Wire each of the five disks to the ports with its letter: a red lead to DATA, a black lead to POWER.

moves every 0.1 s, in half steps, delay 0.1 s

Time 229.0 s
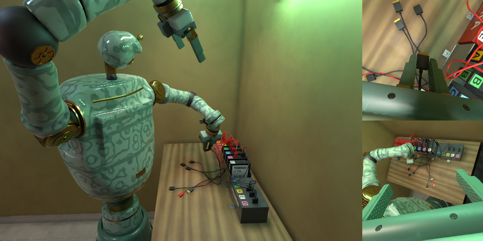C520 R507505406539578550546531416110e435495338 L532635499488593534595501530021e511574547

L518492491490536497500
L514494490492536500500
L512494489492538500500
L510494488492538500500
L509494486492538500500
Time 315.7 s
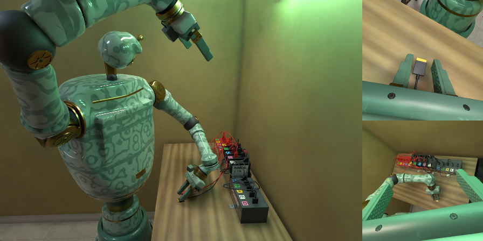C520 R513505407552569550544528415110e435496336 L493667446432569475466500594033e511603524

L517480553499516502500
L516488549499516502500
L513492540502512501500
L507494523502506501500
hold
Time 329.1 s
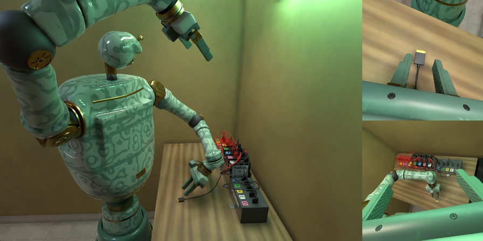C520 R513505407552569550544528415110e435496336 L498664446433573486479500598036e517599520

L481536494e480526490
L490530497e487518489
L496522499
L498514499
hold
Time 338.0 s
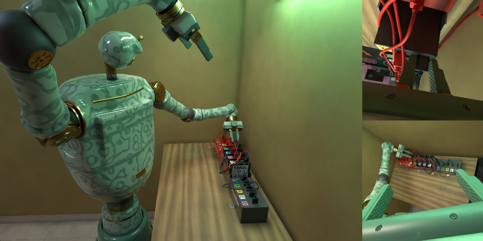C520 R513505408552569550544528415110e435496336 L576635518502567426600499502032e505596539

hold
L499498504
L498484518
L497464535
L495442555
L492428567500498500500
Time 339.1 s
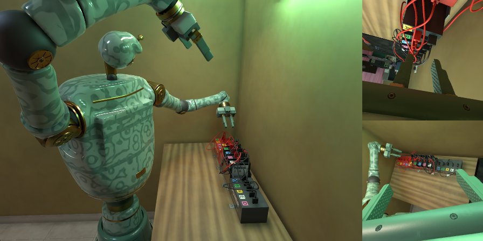C520 R513505408552569550544528415110e435496336 L567615532510564424599503515032e494589552

L418494466484466510500
L417500465484466510500
L417502465484466512500
L417502465484466512500
L419502464484466510500
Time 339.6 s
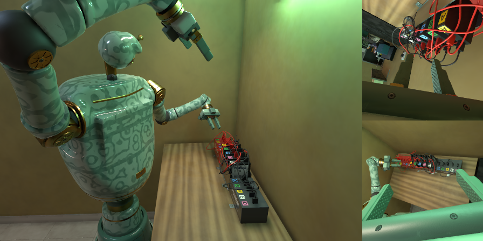C520 R513505408552569550544528415110e435496336 L546614523529556422589514544032e464604548

L419502464484466510500e393536435
L422502467484468510500
L435502473487474508500
L452502481490480505500
L474502490
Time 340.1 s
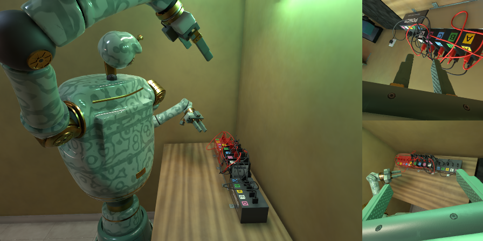C520 R513505407552569550544528415110e435496336 L528614516546550427573527563032e437612533

L490500497497496501500
hold
hold
L515498486500500508500
L535494469500498519500
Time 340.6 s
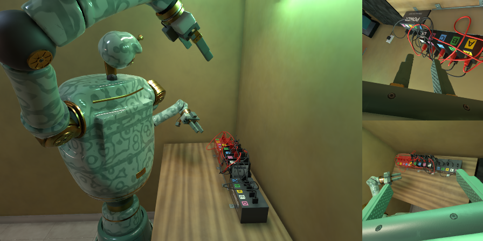C520 R513505408552569550544528415110e435496336 L523614514550549428567530567032e432612529

L551492451502496528500e560494544
L558492436504494533500e578490552
L557494426506494535500e590484555
L552498420506494533500
L545502416509494532500
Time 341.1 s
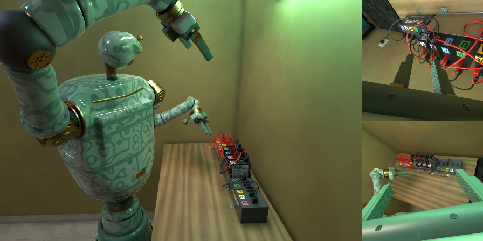C520 R513505407552569550544528415110e435496336 L536613501539561431556544570032e449609541

L542504413509494530488
L538506411512494529500e620464525
L535510410513494525500
L533512410516492522500
L528516410517492518500e628452488
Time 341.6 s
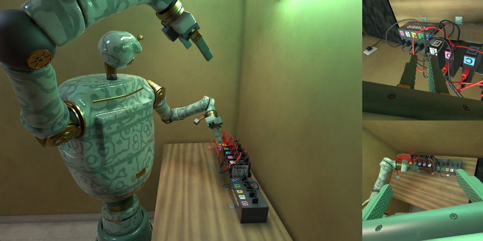C520 R513505408552569550544528415110e435496336 L547615477523576439539550577020e479600549

L528520412520490515500e622464465
L527522414521488513500e612486437
L529524415522488509500e597508413
L528530412525488508500e582524394
L528534412526486504500e571528382
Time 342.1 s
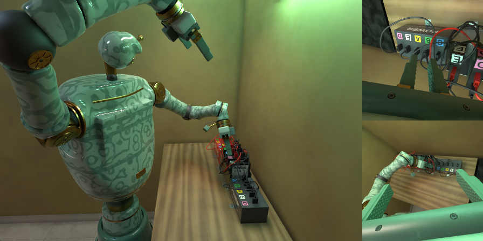C520 R513505407552569550544528415110e435496336 L553620457517587454526541587020e509594538

L527538414527484502500e557524379
L525544420528482498500e544520380
L526550424528482496500e531516380
L526554437528482496500e520514391
L524554449524482497500
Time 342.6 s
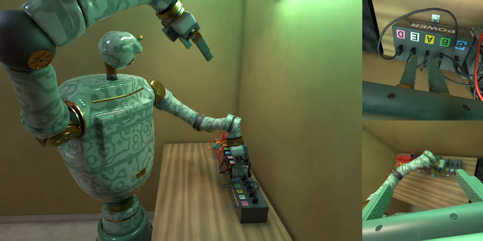C520 R513505407552569550544528415110e435496336 L561633434519597482510516598020e523599507

L520548464518484497500
L515538480514488496500
L507522490
L502508494503500499500
hold
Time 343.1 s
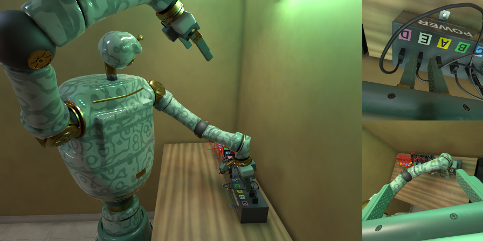C520 R513505407552569550544528415110e435496336 L566644426522598500498501600020e524601491

hold
L504506499
L511516499
L515522500500498500500
L517522499
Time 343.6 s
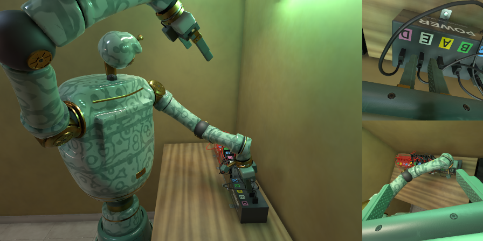C520 R513505407552569550544528415110e435496336 L567645426522598500499500600020e524601490

L515520498
L513514500
L506508502
hold
hold
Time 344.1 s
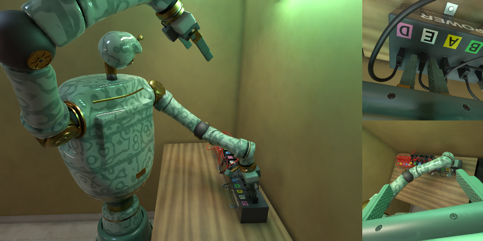C520 R513505407552569550544528415110e435496336 L571650425522598500498500600020e524601488

L500498500500500500480
hold
hold
hold
L498500499
L498508499
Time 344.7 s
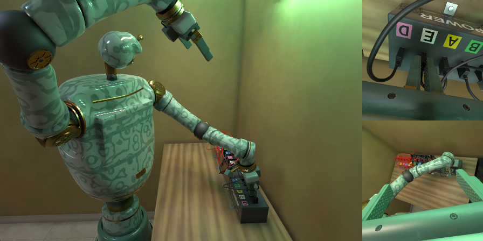C520 R513505407552569550544528415110e435496336 L571651426522598500498500600008e524601488

L498516499
L498522499
L500526500
L500528500
hold
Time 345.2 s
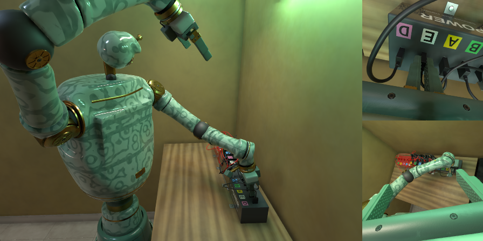C520 R512505408552569550544528415110e435496336 L571651426523597500498500600008e523601488

hold
L500526500
L500514500
L500502500
L498500499
L498498499
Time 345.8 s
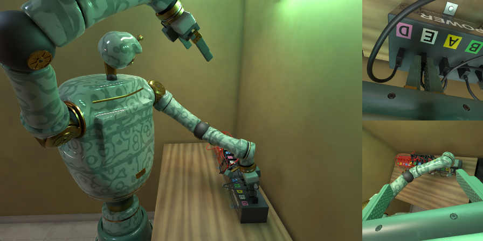C520 R513505407552569550544528415110e435496336 L571651426522598501498500600008e524601488

hold
hold
L498498499500500500511
hold
hold
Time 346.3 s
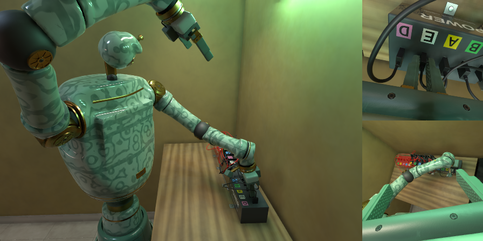C520 R513505407552569550544528415110e435496336 L571651425522598501498500600019e524601488

hold
L499498502
L489484501
L477468501
L462448501499500497500
L449436503500500494500
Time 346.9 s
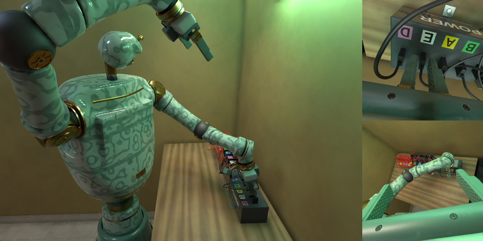C520 R513505407552569550544528415110e435496336 L568647425522598500498500600019e524601489

L441430502501500490500
L440430504501500490540
L440430504499500489540
L440432504500500487524e534450517
L448442505501500490500e544432514
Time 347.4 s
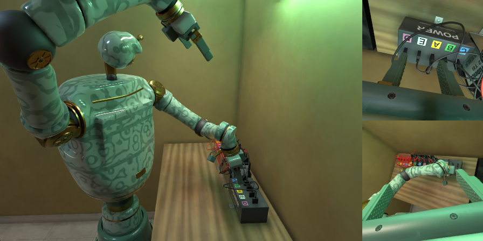C520 R513505407552569550544528415110e435496336 L554630426530595500498501600059e525599494

L461456504502498494500e541432509
L476476503
hold
hold
hold
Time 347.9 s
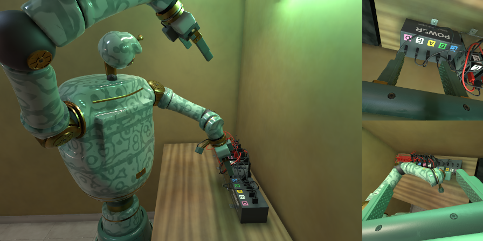C520 R513505407552569550544528415110e435496336 L545620427535594500497501600061e533587496

hold
hold
hold
hold
hold
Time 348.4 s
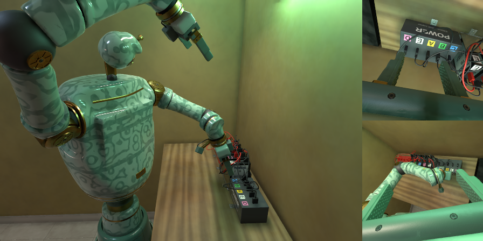C520 R513505407552569550544528415110e435496336 L545620427535594500497500600061e533587496

hold
hold
hold
hold
hold
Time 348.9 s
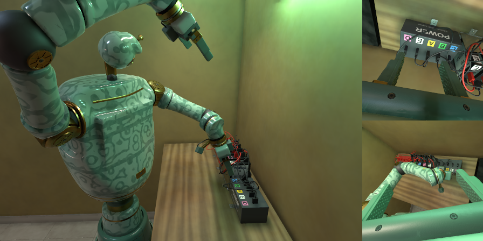C520 R513505407552569550544528415110e435496336 L545620427535594500497500600061e533587496

done
